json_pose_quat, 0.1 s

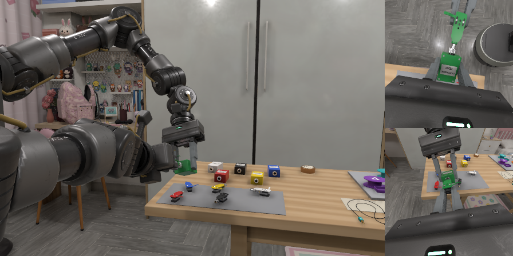R 458 301 150, 17 92 -36, 96 -6 29, 13. L 472 393 125, 20 -59 -78, -96 6 -29, 40. Camera 674 -374 348, -23 96 -15, 97 23 0
{"right": {"position": [0.458, 0.301, 0.150], "rotation": [0.289, -0.544, -0.621, -0.485], "gripper": 0.013}, "left": {"position": [0.472, 0.393, 0.125], "rotation": [0.123, 0.614, -0.717, 0.306], "gripper": 0.040}}

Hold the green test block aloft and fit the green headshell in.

{"right": {"position": [0.459, 0.308, 0.147], "gripper": 0.000}, "left": {"position": [0.471, 0.392, 0.125], "rotation": [0.123, 0.613, -0.718, 0.307], "gripper": 0.030}}
